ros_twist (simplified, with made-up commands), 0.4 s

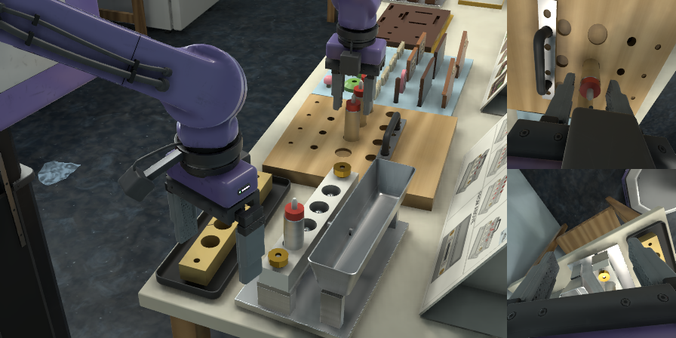R 517 -75 195, 0 0 -100, -99 16 0, 94. L 423 461 99, 0 0 -100, -98 -21 0, 44. Base. Camera 901 -550 724, -47 68 -57, 83 55 -3

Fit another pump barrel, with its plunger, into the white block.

right_twist: {linear: {x: 0.000, y: 0.000, z: 0.000}, angular: {x: 0.00, y: 0.00, z: 0.00}}
right_gripper: {position: 0.094}
left_twist: {linear: {x: 0.000, y: -0.001, z: -0.033}, angular: {x: 0.00, y: 0.00, z: 0.00}}
left_gripper: {position: 0.044}
cmd_vel: {linear: {x: 0.000, y: 0.000}, angular: {z: 0.000}}
